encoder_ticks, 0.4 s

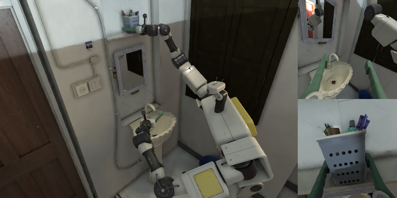R joints 158 43 -61 55 -61 -67 87, 669 -670 1764, 70 -71 -2, -71 -70 0, 120. L joints 90 8 -50 91 -51 15 -116, 508 -208 1246, -20 -97 -10, -98 20 4, 124. Torso joints 468. Camera 442 849 2024, 7 -85 -53, -100 -5 -5
3844,2532,1349,2670,1353,1280,3034,120,3068,2134,1483,3083,1471,2216,726,124,468

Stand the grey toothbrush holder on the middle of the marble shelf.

3842,2531,1365,2681,1328,1266,3049,120,3068,2135,1483,3084,1471,2215,726,124,468
